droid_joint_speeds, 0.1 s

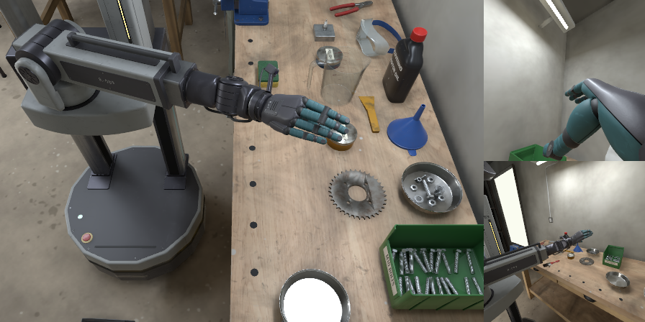R joints -67 95 24 57 17 -29, 359 660 314, 31 90 -31, 57 8 82, 93, tips 15 -10 122, 21 103 119, 4 105 123, -13 105 119, -28 102 98. Torso joints 612. Camera 822 485 869, -57 0 -82, 0 100 0

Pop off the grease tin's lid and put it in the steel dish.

[-0.04, -0.03, 0.026, -0.28, -0.56, -0.11, 0.00, 0.000, 0.000, 0.000, 0.000, 0.000, 0.000, 0.000, 0.000, 0.000, 0.000, 0.000, 0.000, 0.000, 0.000, 0.000, 0.000]
